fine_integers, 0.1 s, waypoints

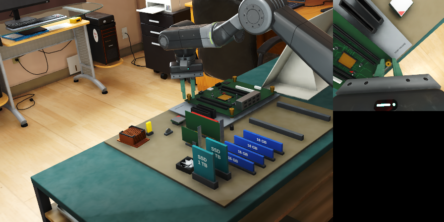R 798 -14 47, 0 0 -100, 69 73 0, 21. Base. Camera -230 970 670, 69 -58 -43, -68 -73 -10
79831,-1417,4721,11579,29180,-16,2051,0,0,0

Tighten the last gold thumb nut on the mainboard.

79916,-1484,4748,7806,30416,-17,2051,40,0,12
